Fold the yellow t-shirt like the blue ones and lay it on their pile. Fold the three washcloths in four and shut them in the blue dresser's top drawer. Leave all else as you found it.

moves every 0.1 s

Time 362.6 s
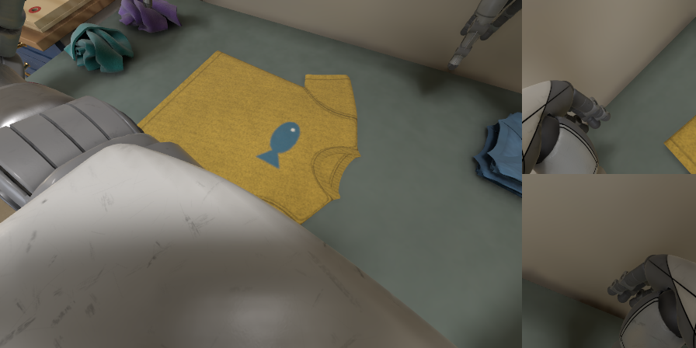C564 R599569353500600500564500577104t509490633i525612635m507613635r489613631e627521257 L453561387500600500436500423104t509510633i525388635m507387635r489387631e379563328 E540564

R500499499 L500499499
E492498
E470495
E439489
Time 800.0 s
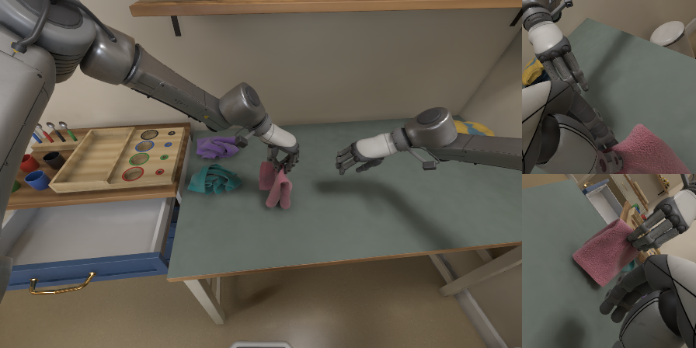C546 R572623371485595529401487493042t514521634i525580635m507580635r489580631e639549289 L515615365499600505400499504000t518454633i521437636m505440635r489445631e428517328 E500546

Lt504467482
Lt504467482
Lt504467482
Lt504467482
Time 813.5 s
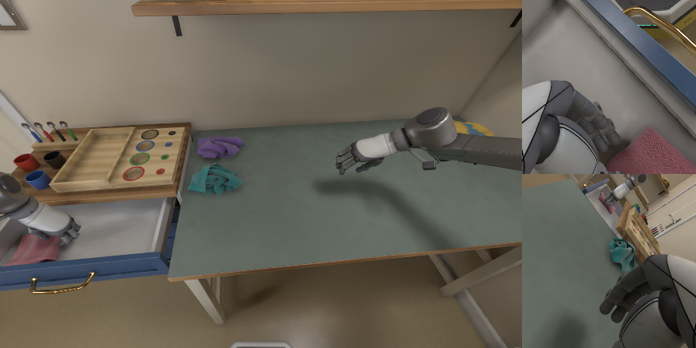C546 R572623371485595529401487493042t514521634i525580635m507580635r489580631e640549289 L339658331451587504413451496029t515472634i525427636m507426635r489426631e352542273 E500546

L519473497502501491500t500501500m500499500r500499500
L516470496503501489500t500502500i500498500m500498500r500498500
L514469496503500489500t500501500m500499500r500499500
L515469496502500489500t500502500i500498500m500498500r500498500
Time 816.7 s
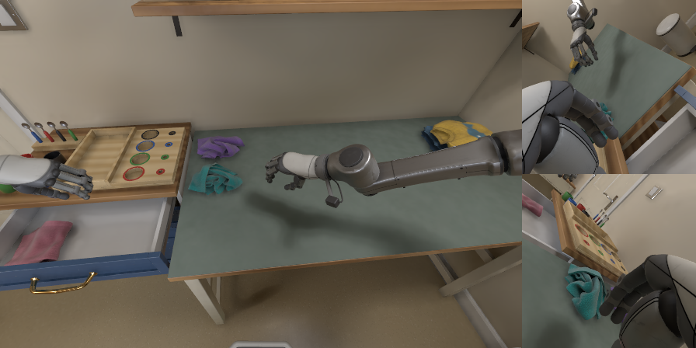C546 R512621357473592529416463539038t514524634i525577635m507578635r489578631e624547308 L380609337517595526402520493045t514479634i525419636m507419635r488418631e349527249 E500546

R459502500501510506500 L508490505502499496500
R459504500502510506500e465514526 L508490504502499496500
R459507500502511506500e462519525 L507490504502499496500
R459508501502511505500e459524523 L507490504502499497500
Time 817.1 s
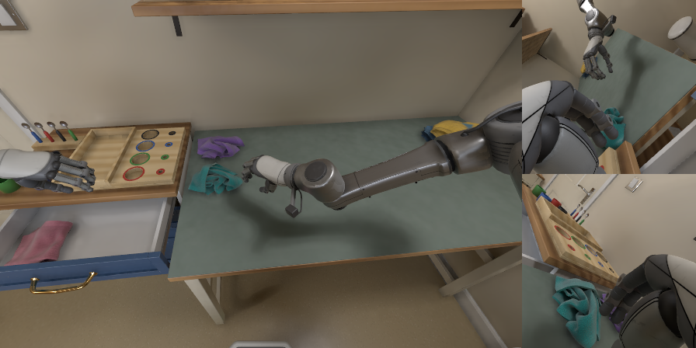C546 R494624357471589535426455551038t514524634i525577635m507578635r489578631e609553319 L383606339522593529404525492045t514479634i525419636m507419635r488418631e349527249 E500546

R459510501502511506500e458528520 L508491504502499497500
R459512502502511506500e457534516 L508491504502499496500
R458514502501511506500e455536513 L507490504502499496500
R458515502502511506500e454538509 L507490504502499496500
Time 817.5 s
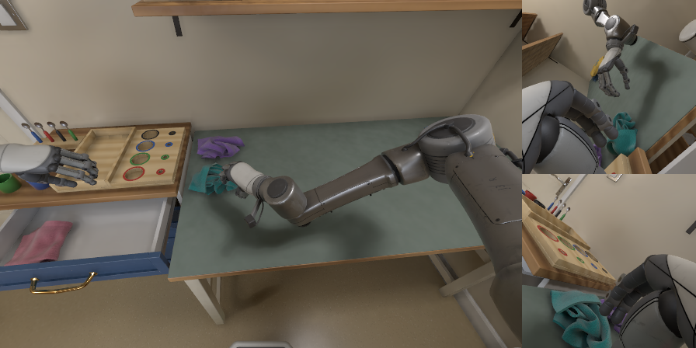C546 R476629359469586541439449561038t514524634i525577635m507578635r489578631e592565326 L387602341526591532405531491045t514479634i525419636m507419635r488418631e349527249 E500546

R458516503502511506500e452539505 L508490504502499496500
R458517503502511506500e451538501 L508490503502499497500
R457518503502511506500e450538497 L508490503502499497500
R461517503502510505500e453534494 L507491503502499496500
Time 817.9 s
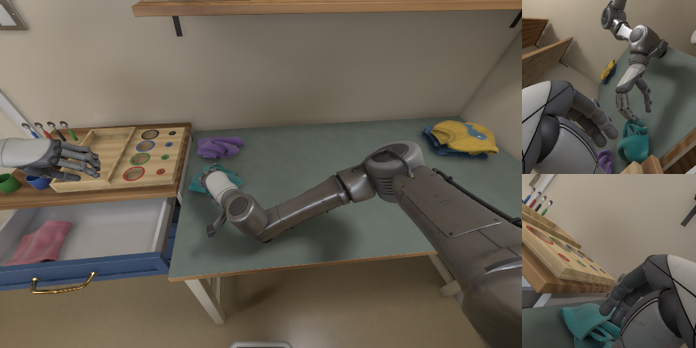C546 R458636361470582548454443568038t514524634i525577635m507578635r489578631e571580327 L390598344531589535407536491045t514479634i525419636m507419635r488418631e349527249 E500546

R475510502501506504500 L505494501
hold
R501499500 L503498499
hold
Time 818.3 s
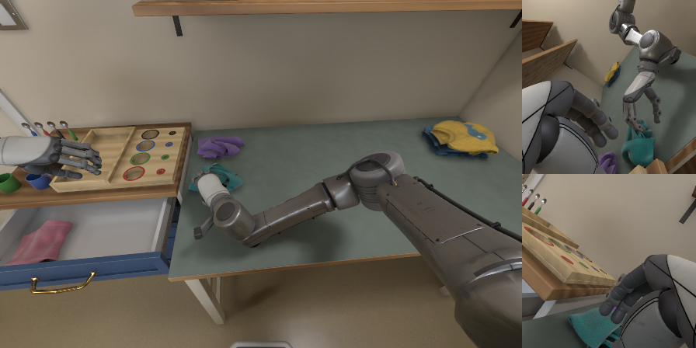C546 R454638361469581549458442570038t514524634i525577635m507578635r489578631e564586326 L391597344532588535408537491045t514479634i525419636m507419635r488418631e349527249 E500546

hold
hold
R496499508498500498500t500502500r500499500
R492499517495500497500t500508499i500496500m500498500
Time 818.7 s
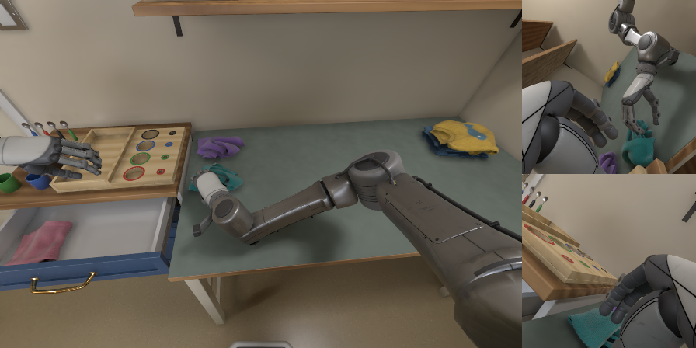C546 R452638364471583548457444571037t514525634i525577635m507578635r489578631e563585326 L391597344532588535408537491045t514479634i525419636m507419635r488418631e349527249 E500546

R491498520494500496500t500502500i500499500m500499500e486485506
R492497519494501496500t500499500e486484506
R493497516494501496500e486485505
R494498514494500496500e487487504
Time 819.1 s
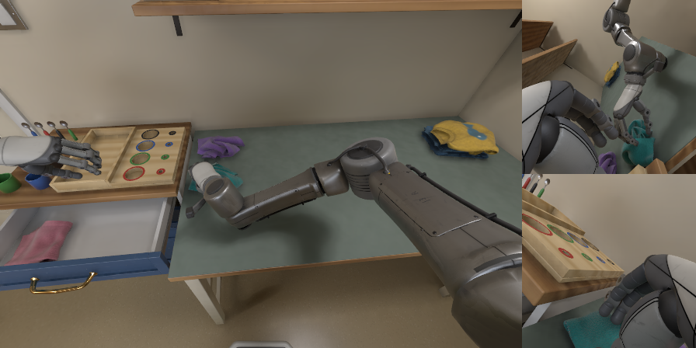C546 R449638371476589539454454576035t514526634i525576635m507577635r489577631e558579328 L391597344532588535408537491045t514479634i525419636m507419635r488418631e349527249 E500546

R495497512495500496500e487486504
R496499510495500496500
R497502508494500496500
R498506506493500496500
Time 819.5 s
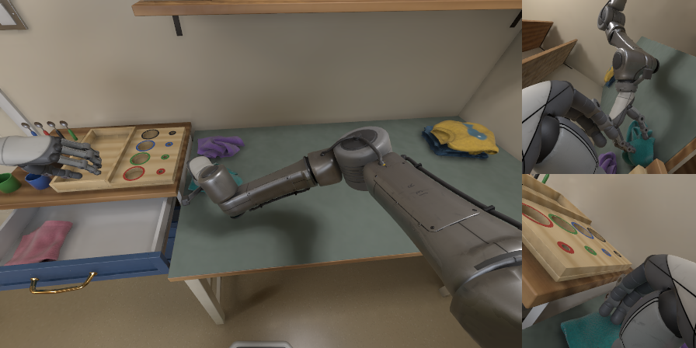C546 R447639376482593531451464579035t514525634i525576635m507577635r489577631e554574330 L391597344532588535408537491045t514479634i525419636m507419635r488418631e349527249 E500546

R499511505493500496500
R499515504494500496500
R500510502496500498500
hold
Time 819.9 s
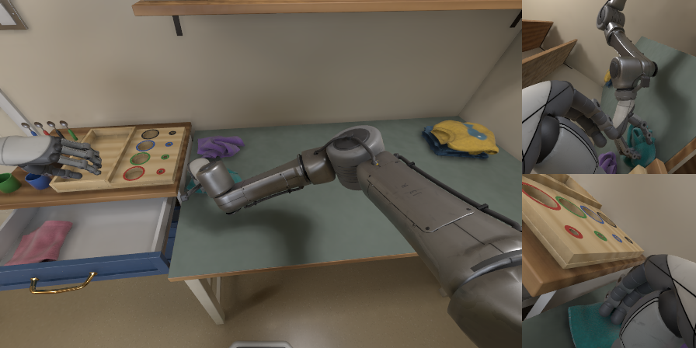C546 R447645377486596524450472582035t514525634i525576635m507577635r489577631e550573330 L391597344532588535408537491045t514479634i525419636m507419635r488418631e349527249 E500546

hold
hold
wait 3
R501500499
R500501499
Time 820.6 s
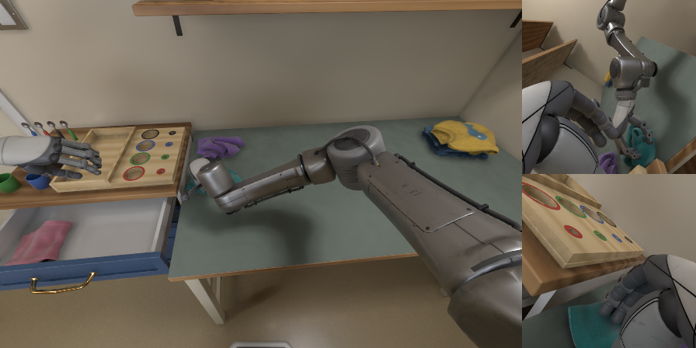C546 R447645377486596524450472582035t514525634i525576635m507577635r489577631e550573330 L391597344532588535408537491045t514479634i525419636m507419635r488418631e349527249 E500546

R500501500
R501501500
R501502500
R501502500m500499500r500499500
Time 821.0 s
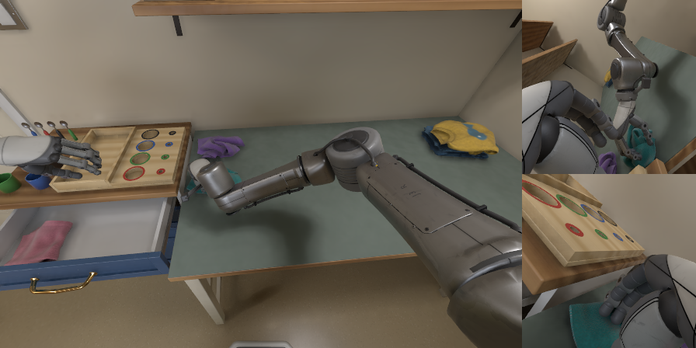C546 R446646377486596524450472582035t514525634i525576635m507577635r489577631e550574329 L391597344532588535408537491045t514479634i525419636m507419635r488418631e349527249 E500546

R501502499t500501500r500497500
R501502498t501513498i499493499m500496499r500495500
R501502498t502526493i499485497m500493498
R501501498t504537485i498479493m500489496r500496500
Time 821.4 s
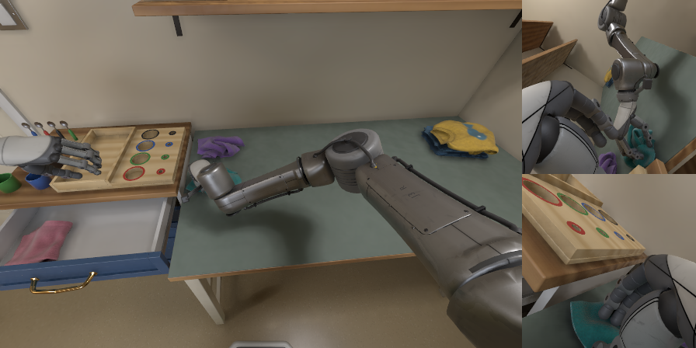C546 R446647377486596524450472582018t517537632i524569634m507573634r489573631e549575329 L391597344532588535408537491045t514479634i525419636m507419635r488418631e349527249 E500546

R502501498t503528488i499483494m500489497r500495500
R502501497t501518492i499487496m500491498r500494500
R502501497t501519492
R502502498t501520491i498485495m499491498r500495500
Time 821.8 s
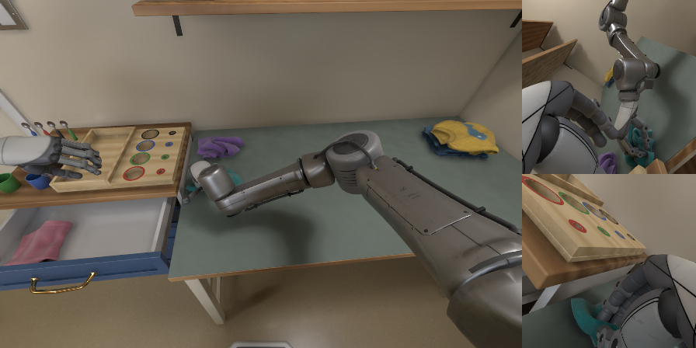C546 R447647377486596524450472582003t518547629i524564633m507568634r489569632e550576329 L391597344532588535408537491045t514479634i525419636m507419635r488418631e349527249 E500546

R502503498t501520490i498484494m499490497r500494499
R502503498t501518491i498484494r500494499
R502503497t502521490i498483494m500489497r500492497 L501499499
Rt502522489i498482493
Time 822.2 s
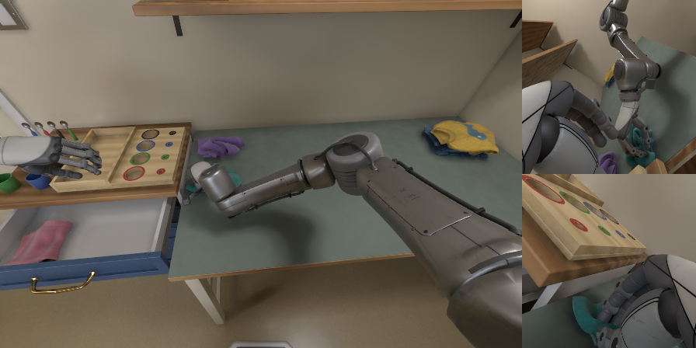C546 R447648376486596525450472582003t518547630i524564634m506567634r488567632e550576329 L391597344532588535408537491045t514479634i525419636m507419635r488418631e349527249 E500546

R503502497t502523488i498481493m500488496
R503503496t502524487
Rt502524487i498480492
R502503497t502525487m499488496
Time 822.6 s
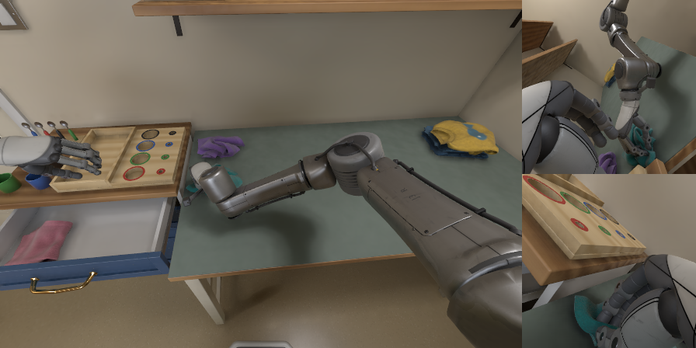C546 R447648376485596525450471582003t518547630i523564634m506567635r488565631e551576329 L391597344532588535408537491045t514479634i525419636m507419635r488418631e349527249 E500546

Rt502525487
Rt502525487m500487496
Rt502526487i499480492m500487495
Rt502526487
Rt503526486i498479491
Rt503526486m500486495
Rt503526486
Rt503526486
Rt503526486
R503493497498499499500t503526486
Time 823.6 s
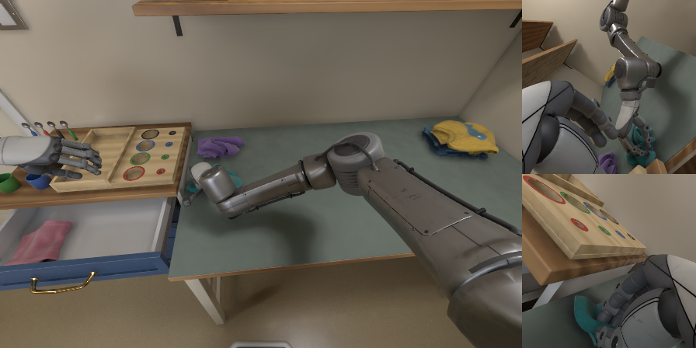C546 R447648376485596525450471582002t518547631i523564635m507566635r488565631e551576329 L391597344532588535408537491045t514479634i525419636m507419635r488418631e349527249 E500546

R505478497497496499500t503526486
R507467497497494499500t503527486i498478491e509468509
R508463497497494499500t503527486e511464508
R509464496499492498500t503527486r500499500e513465506
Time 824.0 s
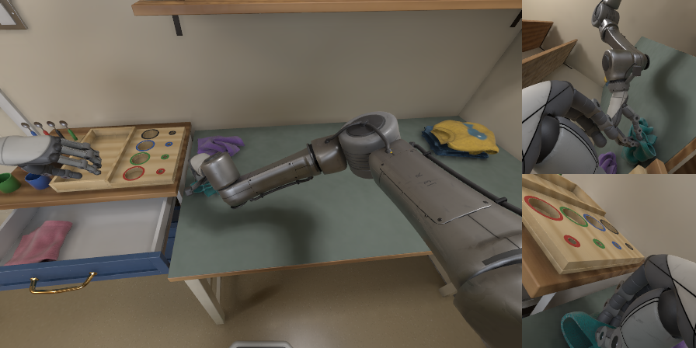C546 R450637374486597520443475579002t518546631i522564635m507565635r489560629e555565332 L391597344532588535408537491045t514479634i525419636m507419635r488418631e349527248 E500546

R509465496501489498500t503528485e513466505
R511467495502487498500t503528485m499487494r500499500e517465503
R513466495503486498500t503528485r500499500e518465502 Le500501502
R516466494503485498500t503528485r500499500e519466500 Le500501503
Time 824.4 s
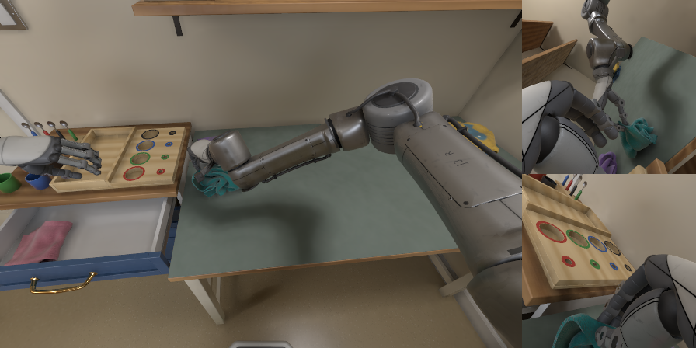C546 R453624373485597520431475568002t518546631i522564635m507564635r489559629e563550333 L391597344532588535408537491045t514479634i525419636m507419635r488418631e349527249 E500546

R517467493503485498500t503528485r500499500e520465498
R518468492503486498500t503528485r500499500
R518468492503486498500t503528485r500499500
R519469493503486498500t503528485r500499500
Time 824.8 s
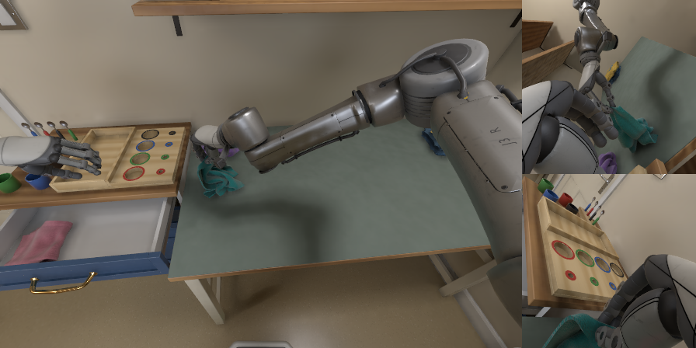C546 R461609370483596522416474548002t518547631i521564635m507564635r489558630e573536332 L391597344532588535408537491045t514479634i525419636m507419635r488418631e349527249 E500546

R520469493504485497500t503528485r500499500
R521470493503485497500t503528485r500499500
R521470493503486498500t503528485r500499500
R521471493504486497500t503528485i500477490r500499500
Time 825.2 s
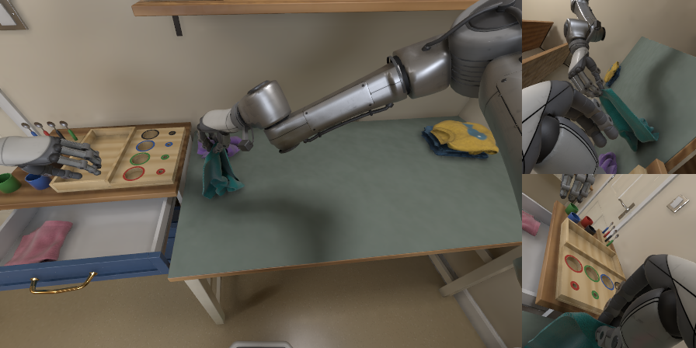C546 R469596367482595524407475528002t518547631i521564635m507564635r489557630e581520327 L391597344532588535408537491045t514479634i525419636m507419635r488418631e349527249 E500546

R521472493504486496500t503528485r500499500
R521473493505487495500t503528485r500499500
R522473493505488494500t503528485r500498500
R523473493505488493500t503528485
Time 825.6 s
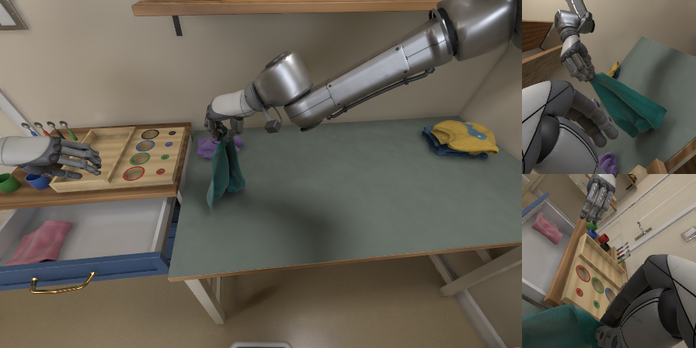C546 R478585364483595528402480508001t518547631i518564635m506564635r489555630e583503319 L390597344532588535408537491045t514479634i525419636m507419635r488418631e349527249 E500546

R524473493505487493500t503528485
R525473493506487494500t503528485r500498500
R525474494506487494500t503528485
R526475494505488493500t503528485r501500500e499472478
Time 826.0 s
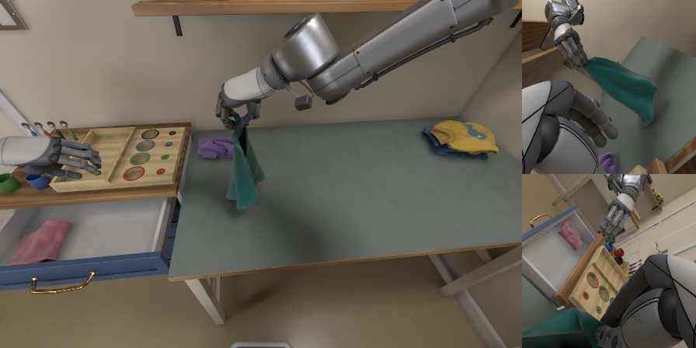C546 R488574362485593533401489488001t518547631i518564635m506564635r489553630e584487309 L390597344532588535408537491045t514479634i525419636m507419635r488418631e349527249 E500546

R527476493505488493500t503528485r500503501e501476479
R528476493505488494500t503528485e502478479
R528476493505487494500t503528485r499500500e504482480
R528477493506487493500t503528485r500498499e510489484
